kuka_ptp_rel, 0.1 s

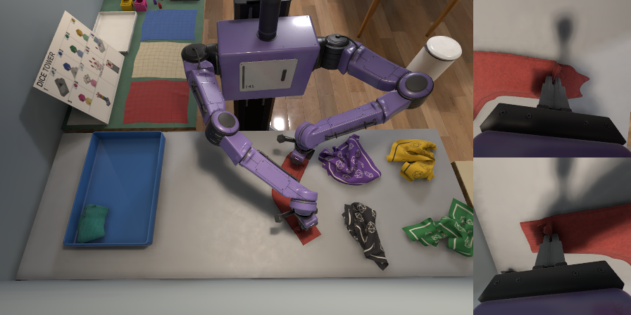R joints 91 -9 67 44 -56 -69 -42, 621 101 801, 21 19 -96, -90 -36 -26, 3. L joints 103 43 62 129 62 82 -65, 359 119 800, 0 0 -100, -82 58 0, 4. Torso joints 675. Base. Camera 766 -151 1757, -42 2 -91, 8 100 -1

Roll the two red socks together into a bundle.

R: PTP_REL {A1 -0.25, A2 -0.49, A3 0.16, A4 -1.04, A5 0.12, A6 -0.02, A7 -0.52}
R: GRIP(13.5)
L: PTP_REL {A1 0.14, A2 0.49, A3 -0.22, A4 0.47, A5 -0.18, A6 -0.01, A7 0.00}
L: GRIP(10.0)
